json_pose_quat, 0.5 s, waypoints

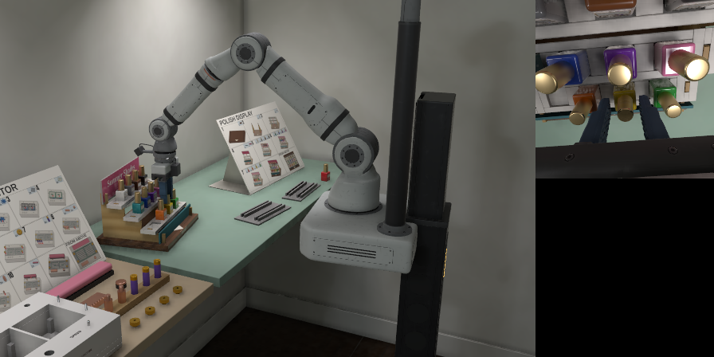R 650 2 112, 0 -1 -100, 8 -100 1, 33. Camera -242 1734 807, 29 -90 -31, -95 -31 1
{"arm": {"position": [0.650, 0.002, 0.112], "rotation": [0.003, 0.999, 0.039, 0.000], "gripper": 0.033}}

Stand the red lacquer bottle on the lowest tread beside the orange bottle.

{"arm": {"position": [0.646, -0.006, 0.138], "rotation": [0.003, 1.000, 0.030, 0.000], "gripper": 0.034}}
